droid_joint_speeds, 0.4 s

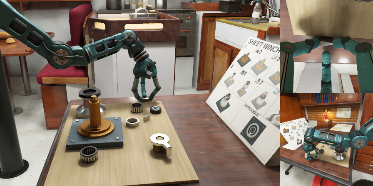R joints -28 39 66 -29 -76 -134, 594 216 23, 1 0 -100, -95 30 -1, 25, tips 0 -23 151, 19 11 151, -14 8 149. Torso joints 607. Base. Camera 630 -761 417, -5 93 -36, 100 6 -1

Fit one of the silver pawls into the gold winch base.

[0.00, 0.00, 0.00, 0.00, 0.00, 0.00, 0.95, 0.000, 0.000, 0.000, 0.000, 0.000, 0.000, 0.000, 0.000, 0.000, 0.006, 0.000, 0.000, 0.000]
